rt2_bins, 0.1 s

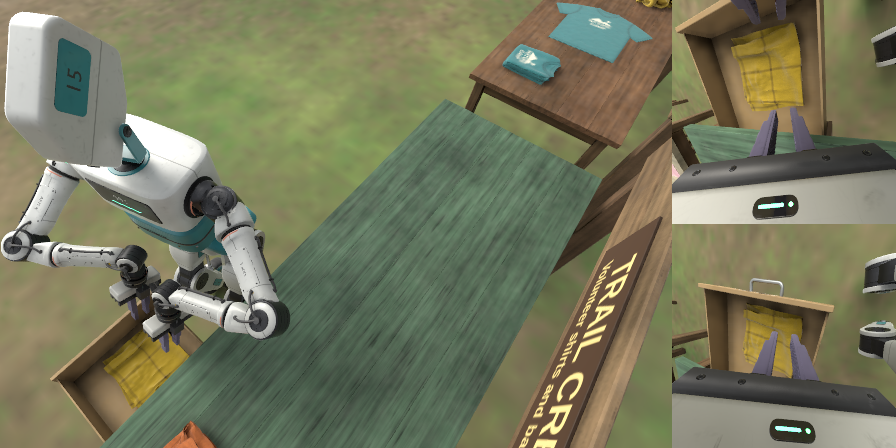R 342 8 825, 38 -10 -92, -89 23 -39, 24. L 382 159 826, 38 -11 -92, -89 24 -39, 24. Base. Camera 396 701 1965, -47 -19 -86, -41 91 2

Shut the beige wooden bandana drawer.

0 130 126 135 129 132 128 206 129 126 135 129 132 128 207 128 128 128
